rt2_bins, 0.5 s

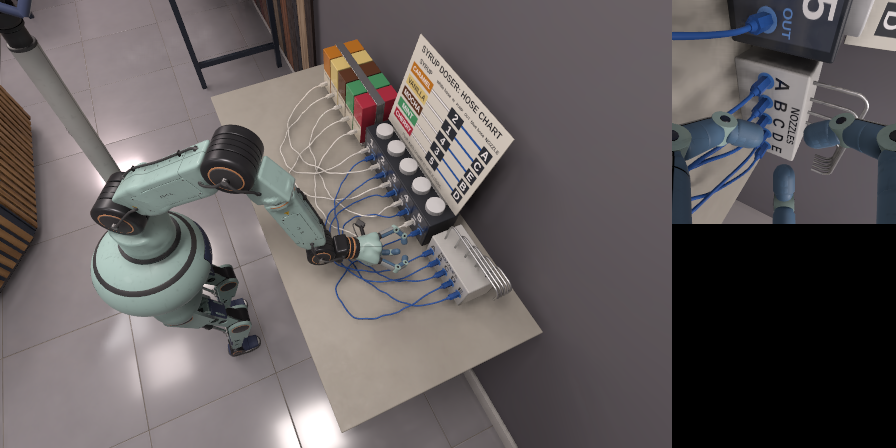R 618 -315 114, 90 -27 -34, 21 -41 89, 35, tips 0 -26 132, 22 13 133, -22 13 132. Base. Camera 259 -666 1086, 19 45 -87, 92 -40 -1

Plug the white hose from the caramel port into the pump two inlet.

0 71 121 166 128 128 128 145 128 122 133 132 130 131 125 130 131 128 128 128
